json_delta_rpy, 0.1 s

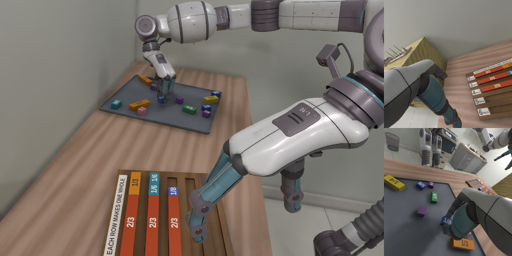R 698 -536 50, 0 -1 -100, -44 90 -1, 8, tips 21 37 152, 24 77 154, 9 54 85. L 650 233 262, 0 0 -100, -98 -18 0, 119, tips 22 14 152, 30 -130 154, 6 -130 154. Base. Camera 799 489 543, -19 -84 -51, -98 15 13

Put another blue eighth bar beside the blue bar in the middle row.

{"right": {"position": {"x": 0.3, "y": 14.5, "z": 8.8}, "rotation": {"roll": 0.1, "pitch": 0.2, "yaw": -3.7}, "grip": 0.00, "middle": {"middle_x": 0.0, "middle_y": 0.0, "middle_z": -1.2}}}
